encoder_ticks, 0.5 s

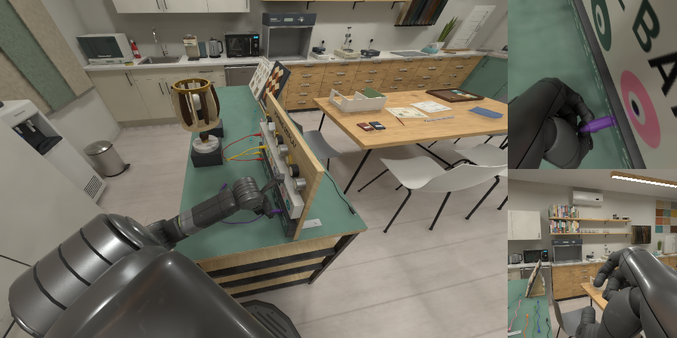R joints 23 46 37 117 98 -75 22, 385 -332 452, 38 79 -49, 78 1 62, 15, tips 17 25 107, 17 68 108, 6 43 75, -10 40 66, -22 39 60. L joints 8 34 -22 127 25 -93 98, 378 178 44, 7 -57 -82, -62 -67 41, 0, tips 11 -51 103, 20 -46 106, 7 -45 62, -10 -43 55, -22 -42 51. Torso joints 373. Base. Head 35 44. Camera 60 47 609, 59 41 -69, 57 -82 0
2313,2573,2465,3383,3163,1192,2296,15,17,25,107,17,68,108,6,43,75,-10,40,66,-22,39,60,2140,2440,1794,3499,2335,987,3164,0,11,-51,103,20,-46,106,7,-45,62,-10,-43,55,-22,-42,51,373,0,0,2048,2444,2544

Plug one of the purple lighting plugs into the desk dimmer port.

2313,2573,2467,3383,3164,1191,2295,15,17,25,107,17,69,108,6,44,75,-10,40,67,-21,39,59,2140,2441,1795,3499,2336,987,3164,0,21,-67,89,25,-28,89,7,-45,62,-11,-44,55,-22,-42,51,373,0,0,2048,2443,2543
